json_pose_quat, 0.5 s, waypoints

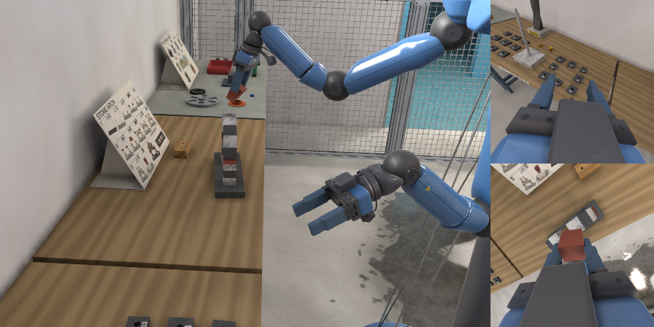R 697 -364 332, 29 -1 -96, -34 -93 -10, 44. L 511 390 291, 86 35 -37, 38 -93 0, 62. Base. Camera 612 1211 796, 3 -90 -43, -100 -5 3
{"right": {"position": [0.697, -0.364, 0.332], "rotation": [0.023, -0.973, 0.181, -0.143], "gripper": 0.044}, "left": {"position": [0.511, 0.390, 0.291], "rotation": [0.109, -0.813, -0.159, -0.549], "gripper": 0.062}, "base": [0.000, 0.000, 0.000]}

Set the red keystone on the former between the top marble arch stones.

{"right": {"position": [0.705, -0.355, 0.325], "rotation": [-0.059, -0.983, -0.144, -0.099], "gripper": 0.030}, "left": {"position": [0.511, 0.391, 0.291]}}
